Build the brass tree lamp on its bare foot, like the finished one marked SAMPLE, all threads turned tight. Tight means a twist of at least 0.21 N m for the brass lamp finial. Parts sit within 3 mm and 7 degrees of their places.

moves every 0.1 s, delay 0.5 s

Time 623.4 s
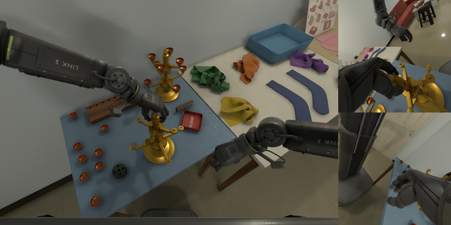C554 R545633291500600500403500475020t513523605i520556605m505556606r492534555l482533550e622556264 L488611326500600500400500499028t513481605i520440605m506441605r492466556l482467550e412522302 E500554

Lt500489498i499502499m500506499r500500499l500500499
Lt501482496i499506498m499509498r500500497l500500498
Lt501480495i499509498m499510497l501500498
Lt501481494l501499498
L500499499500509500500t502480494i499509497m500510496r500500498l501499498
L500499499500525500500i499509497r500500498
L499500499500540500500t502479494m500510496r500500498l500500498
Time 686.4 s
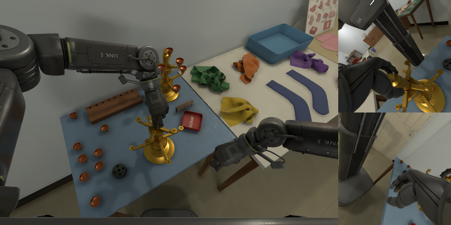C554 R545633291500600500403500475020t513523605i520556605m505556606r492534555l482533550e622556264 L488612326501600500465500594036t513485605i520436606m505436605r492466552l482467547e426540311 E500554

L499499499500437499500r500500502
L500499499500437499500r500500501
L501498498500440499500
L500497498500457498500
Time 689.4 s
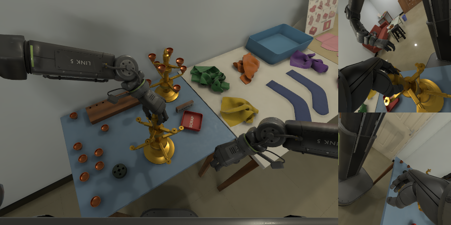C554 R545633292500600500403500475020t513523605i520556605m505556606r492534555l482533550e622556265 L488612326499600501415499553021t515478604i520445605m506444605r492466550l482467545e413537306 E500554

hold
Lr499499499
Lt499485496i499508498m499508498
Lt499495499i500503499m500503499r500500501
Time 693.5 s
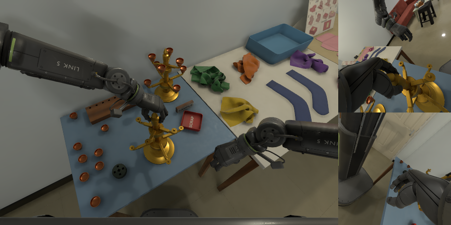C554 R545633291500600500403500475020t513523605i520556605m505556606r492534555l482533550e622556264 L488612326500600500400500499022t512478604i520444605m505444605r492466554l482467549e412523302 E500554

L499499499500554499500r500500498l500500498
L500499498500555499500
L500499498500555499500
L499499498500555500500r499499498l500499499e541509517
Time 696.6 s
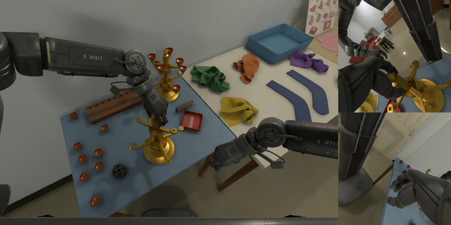C554 R545633291500600500403500475020t513523605i520556605m505556606r492534555l482533550e622556264 L488612326499600500424499565036t513485605i520436605m506436605r492466555l482467548e418537308 E500554

hold
hold
hold
hold
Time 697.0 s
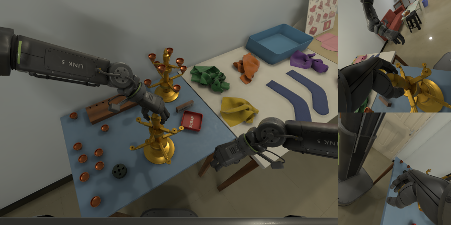C554 R545633291500600500403500475020t513523605i520556605m505556606r492534555l482533550e623556264 L488613326499600500401499511036t513485605i520436605m506436605r492466555l482467549e411528303 E500554

Lt500494500i500505500m500505500
hold
Lt500495500i500505500m500505500
Lt500495500i500506500m500505500
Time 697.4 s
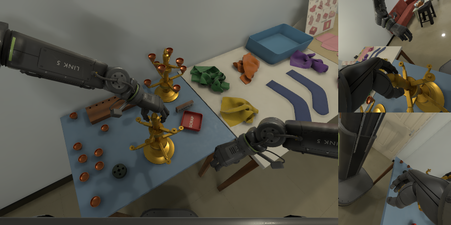C554 R545633291500600500403500475020t513523605i520556605m505556606r492534555l482533550e622556264 L488612326500600500400500499036t513485605i520436605m506436605r492466555l482467550e412523302 E500554

Lt500498500i500506500m500505500
Lt500496499i500502499m500501499
Lt501488497i499505498m499504498r500500498l500500499
Lt502480494i499508498m499508497l500500498
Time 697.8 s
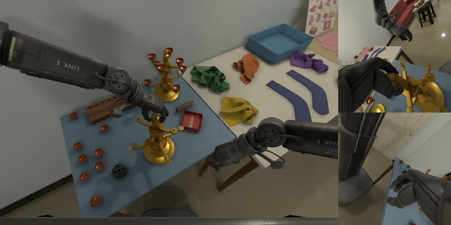C554 R545633291500600500403500475020t513523605i520556605m505556606r492534555l482533550e622556264 L488612326500600500400500499027t513480605i520440605m506441605r492466555l482467550e412523302 E500554

L500499498500509500500t502479493i499510497m499509497r500500497
L500499499500525500500t502479493i498511497m500510496l501500498
L500499499500540500500r500500498l501500498
L500499499500550500500t501479493r500500498
L500499499500554499500m500509497r500500498l500500498
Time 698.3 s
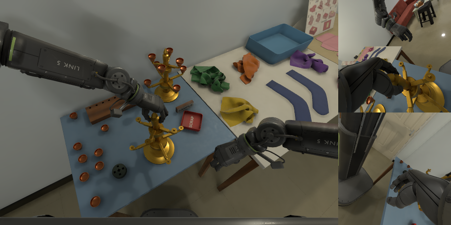C554 R545633291500600500403500475020t513523605i520556605m505556606r492534555l482533550e622556264 L488612326500600500400500499023t513479605i520443605m505442605r492466555l482467550e412523302 E500554

L500499498500555499500
L500499498499555499500t500479493i499510497r500500498l500500498e535516517
L500499498499555500500
L501499498499546500500
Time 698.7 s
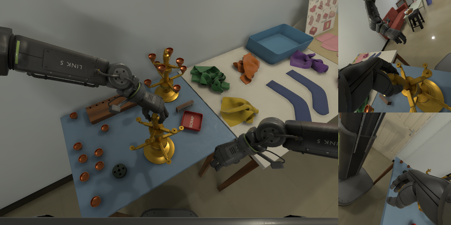C554 R545633291500600500403500475020t513523605i520556605m505556606r492534555l482533550e623556264 L488612326499600500402499520021t514478604i520444605m505444605r492466552l483467547e411529303 E500554

L500499498500530500500t499479493r500499498l500499499
L500499498
L500499498
hold
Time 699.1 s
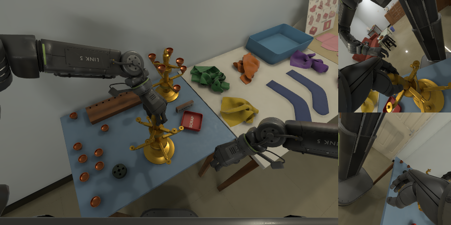C554 R545633291500600500403500475020t513523605i520556605m505556606r492534555l482533550e622556264 L488612326500600501430500571021t514477604i520444605m505443605r492466550l482467545e417538308 E500554

hold
Lt499484495i499507498m500507497r500499500
Lt500495499i500502500m500502500
Lt500501500i500499500m500499500r500501500
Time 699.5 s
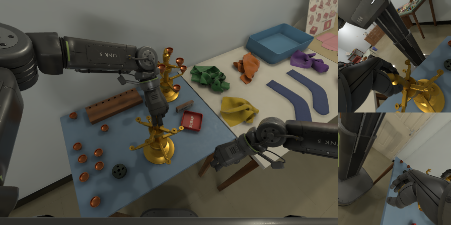C554 R545633291500600500403500475020t513523605i520556605m505556606r492534555l482533550e622555264 L488612326501600500463500593021t514478604i520444605m505444605r492466548l482466543e426539311 E500554

Lt500501500i500499500r500501500
Lt500501500i500498500m500498500
Lt499501500i500497500m500497500
Lt499505500i500494500m500494500r500500501l500500501
Lt499505499m500496500l500500502
Lr500500504l500501502
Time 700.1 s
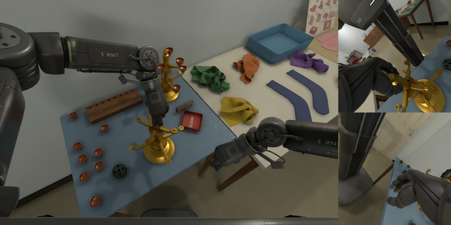C554 R545633291500600500403500475020t513523605i520556605m505556606r492534555l482533550e623555264 L488612326501600500465500594023t514479605i521443605m505443605r492465548l482466543e426539311 E500554

Lt499501500i499499500m500499500l500501505
L499499499500497500500
L499500499500483500500r500500502
L499500499500467500500
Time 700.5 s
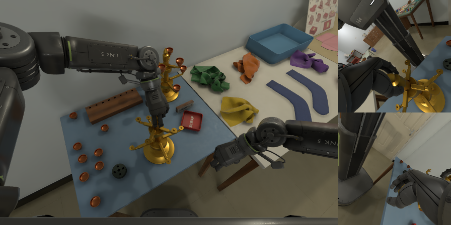C554 R545633291500600500403500475020t513523605i520556605m505556606r492534555l482533550e622556264 L488612326500600500465500594032t514483605i521438605m505438605r492466548l482466544e426539311 E500554

L498499499500454500500r500500502l501500501
L498499499500448500500
L498499499500446499500r500500502
L499499499500445499500
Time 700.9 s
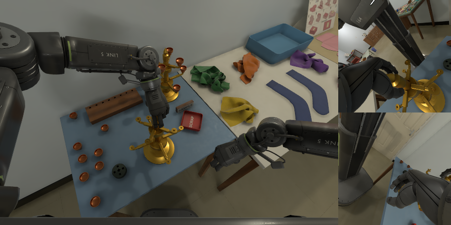C554 R545633291500600500403500475020t513523605i520556605m505556606r492534555l482533550e622556264 L488612326500600500463500593036t513486604i520437605m505437605r492466552l482467549e426539311 E500554

L500499498500445499500e483468485
L500498498500448499500
L499498498500462499500
L499498499
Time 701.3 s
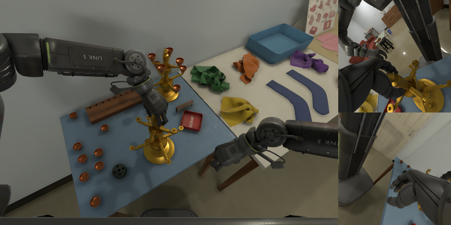C554 R545633291500600500403500475020t513523605i520556605m505556606r492534555l482533550e622556264 L488612326499600500424499565036t513485605i520436605m505436605r492466554l482467550e418537308 E500554

hold
hold
hold
hold
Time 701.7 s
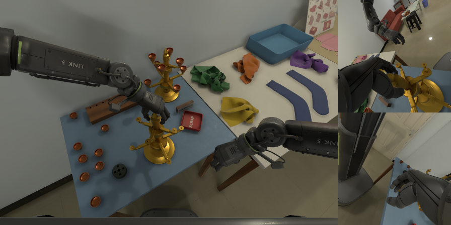C554 R545633291500600500403500475020t513523605i520556605m505556606r492534555l482533550e623556264 L488613326499600500401499511036t513485605i520436605m505436605r492466555l483467550e411529303 E500554

Lt500495500i500505500m500505500
hold
Lt500495500i500505500m500505500
Lt500495500i500505500m500505500
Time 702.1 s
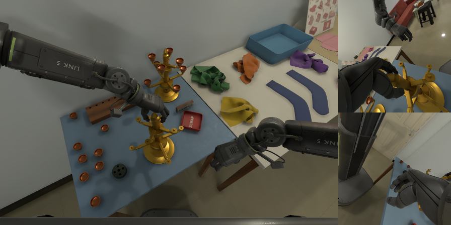C554 R545633291500600500403500475020t513523605i520556605m505556606r492534555l482533550e622556264 L488612326500600500400500499036t513485605i520436605m505436605r492466555l483467550e412523302 E500554

Lt500495500i500505500m500504500
Lt500499500i500501500m501500500
Lt501492498i500504499m500503499
Lt501484495i499507498m500507497r499500498l500500498
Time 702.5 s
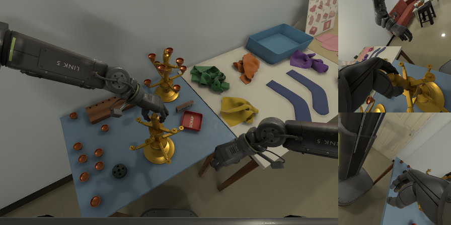C554 R545633291500600500403500475020t513523605i520556605m505556606r492534555l482533550e622556264 L488612326500600500400500499028t513481605i520441605m505441605r492466555l483467550e412523302 E500554

Lt502478493i499510497m499510496
Lr500500497l500500498
L500499498500509500500i498512496m500510496l500500498
L500499498500525500500r500500498
L500499499500540500500t502479493i498511497m500509497r500500498l501500498
L499499499500550500500
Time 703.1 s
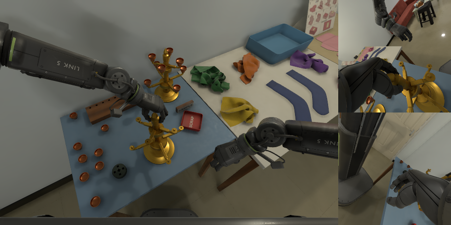C554 R545633291500600500403500475020t513523605i520556605m505556606r492534555l482533550e622556264 L488612326500600500400500499022t513478604i520443605m505444605r492466554l482467549e412523302 E500554

L499499499500553499500r500500498l500500498
L500499498500555499500
L500499498500555499500
L500499498500555500500r500499498l500499499
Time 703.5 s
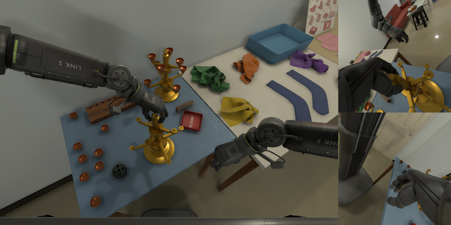C554 R545633291500600500403500475020t513523605i520556605m505556606r492534555l482533550e622556264 L488612326500600500401500513021t513478604i519444605m505445605r492466551l482467547e411526303 E500554

L500499498500546500500e537503513
L500499498500529500500
hold
L499499498500505501500t500479493r499499499l500499499
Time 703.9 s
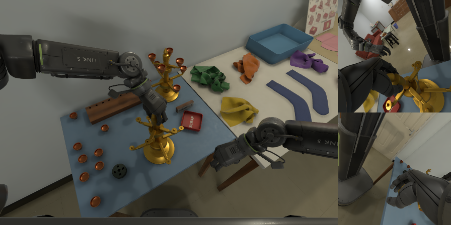C554 R545633291500600500403500475020t513523605i520556605m505556606r492534555l482533550e622556264 L488612326500600500425500566021t513478604i519443605m505445605r492466549l482467545e415537307 E500554

hold
hold
hold
Lt500484496i500509498m500506498r500499500
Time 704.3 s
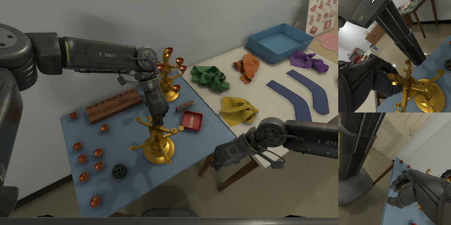C554 R545633291500600500403500475020t513523605i520556605m505556606r492534555l482533550e622555264 L488612326501600500462500593021t514478604i519444605m505445605r492466548l482466544e425539311 E500554

Lt500495499i500503499m500502499r500499500
Lt500501500i500499500m500499500r500501500
Lt500501500i499498500m500499500r500501500
Lt500501500i499498500m500498500
Lt500501500i500497500m500498500
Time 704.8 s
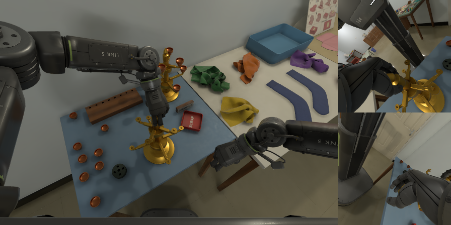C554 R545633291500600500403500475020t513523605i520556605m505556606r492534555l482533550e622555264 L488612326500600500465500594021t513478604i519444605m505445605r491465547l482465543e427539311 E500554

Lt500505500i500495500m500494500r500500501l500500501
Lm500494500r500501503
Lr500499504l501502504
Lt500501500i501499500m501498500r500501505l501503504
L499500499500497499500l501501504
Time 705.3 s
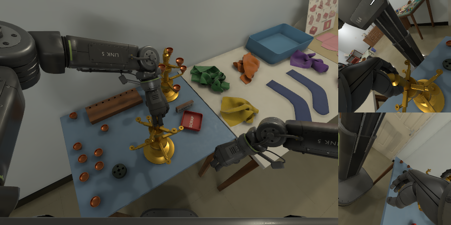C554 R545633291500600500403500475020t513523605i520556605m505556606r492534555l482533550e622555264 L488612326500600500465500594026t513481605i519441605m504443605r491465547l482465543e427539311 E500554

L499500499500483499500r500500502l500500503
L499499499500466500500r500500502
L499499499500452500500
L498499498500446500500r500500502l500500501
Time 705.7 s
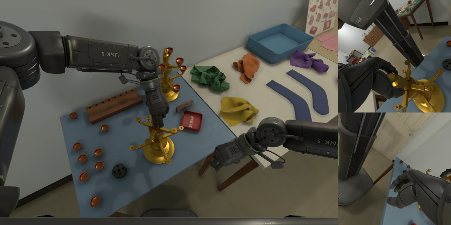C554 R545633291500600500403500475020t513523605i520556605m505556606r492534555l482533550e622556264 L488612326500600500465500594036t513485605i519437605m505437605r491465550l482466546e427539311 E500554

L498499498500444499500e468481483
L499499498500443499500
L499499499500443499500
L500499499500446499500
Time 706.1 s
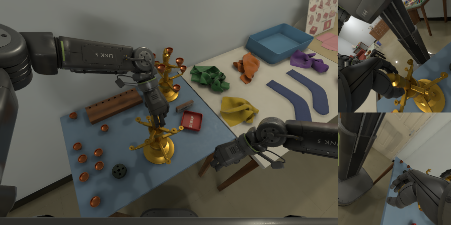C554 R545633291500600500403500475020t513523605i520556605m505556606r492534555l482533550e622556264 L488612326500600500445500584036t513486605i520437605m505436605r492466554l482467549e423539310 E500554

L500498499500461499500
L500498499500478499500
hold
hold
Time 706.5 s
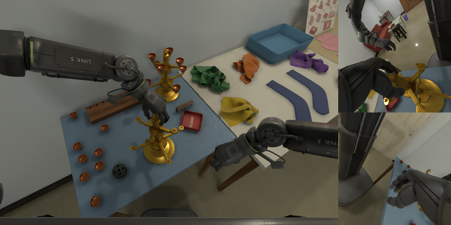C554 R545633291500600500403500475020t513523605i520556605m505556606r492534555l482533550e623556264 L488612326499600500407499536036t513486605i520437605m505436605r492466555l482467550e413533305 E500554

hold
hold
Lt499494500i500506500m500505500
hold
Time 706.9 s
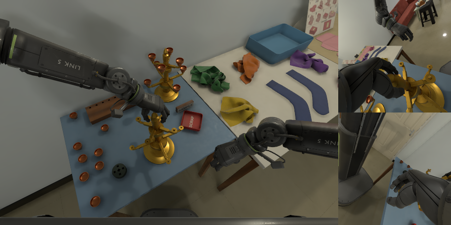C554 R545633291500600500403500475020t513523605i520556605m505556606r492534555l482533550e622556264 L488612326500600500400500496036t513486605i520437605m505436605r492466555l482467550e413522302 E500554

Lt500494500i500506500m500505500
Lt500497500i500506500m500505500
Lt500500499i500506500m500505500
Li499501500m500503500
